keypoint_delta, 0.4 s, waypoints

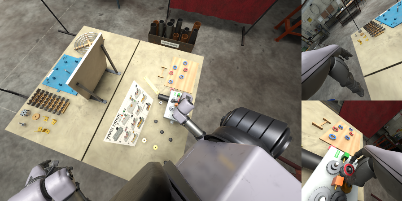R 240 754 249, 0 100 0, 48 0 88, 22, tips 15 21 124, 23 71 125, 5 45 63, -12 43 56, -28 40 51. L -441 554 -147, 0 100 0, 99 0 -17, 96, tips 15 12 123, 26 -105 124, 5 -106 125, -16 -106 122, -40 -102 103. Base. Camera 842, 0 95 32, 100 0 0

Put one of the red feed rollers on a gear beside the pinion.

R500508500508501513494501487t502511498i499489497m500499501r500499500l500500500 L500500500500500501500501501 B500500500
